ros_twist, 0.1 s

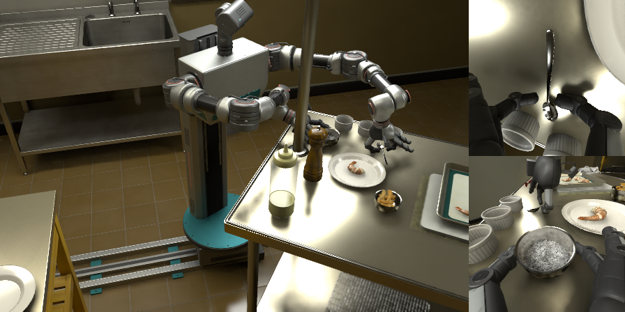R 507 148 38, 85 44 -29, 47 -88 3, 76, tips 0 -49 145, 23 85 142, 0 44 147, -23 84 142. L 700 267 8, 7 28 -96, -71 -66 -25, 22, tips 0 21 129, 23 -100 131, 0 -19 131, -23 -100 132. Base. Camera 1434 -1106 1058, -62 51 -60, 64 77 0

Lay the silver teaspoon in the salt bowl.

right_twist: {linear: {x: 0.000, y: 0.000, z: 0.000}, angular: {x: 0.00, y: 0.00, z: 0.00}}
right_gripper: {position: 0.061}
right_thumb: {thumb_x: 0.000, thumb_y: 0.000, thumb_z: 0.000}
right_index: {index_x: 0.000, index_y: 0.000, index_z: 0.000}
right_middle: {middle_x: 0.000, middle_y: 0.000, middle_z: 0.000}
right_ring: {ring_x: 0.000, ring_y: 0.000, ring_z: 0.000}
left_twist: {linear: {x: 0.000, y: 0.000, z: 0.020}, angular: {x: 0.00, y: 0.00, z: 0.00}}
left_gripper: {position: 0.022}
left_thumb: {thumb_x: 0.000, thumb_y: 0.000, thumb_z: 0.000}
left_index: {index_x: 0.000, index_y: 0.000, index_z: 0.000}
left_middle: {middle_x: 0.000, middle_y: 0.000, middle_z: 0.000}
left_ring: {ring_x: 0.000, ring_y: 0.000, ring_z: 0.000}
cmd_vel: {linear: {x: 0.000, y: 0.000}, angular: {z: 0.00}}
